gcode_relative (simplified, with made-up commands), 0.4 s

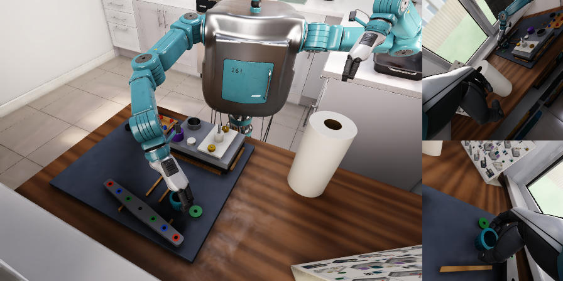R 683 -161 58, -1 0 -100, 72 70 -1, 59, tips 15 10 124, 24 84 125, 6 84 126. L 330 298 280, -1 0 -100, -87 50 1, 12, tips 17 -27 106, 18 -66 108, 7 -43 74. Base. Camera 1066 -28 650, -72 -9 -68, -14 99 2

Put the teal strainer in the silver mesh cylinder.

T1 G91 G1 X0.0 Y0.0 Z0.0 A0.0 B0.0 C0.0 S49.6
T1 M100 (thumb) 0.0 5.1 0.0
T1 M100 (index) 0.0 -5.2 0.0
T1 M100 (middle) 0.0 -5.2 0.0
T2 G91 G1 X0.0 Y0.0 Z0.0 A0.0 B0.0 C0.0 S12.8
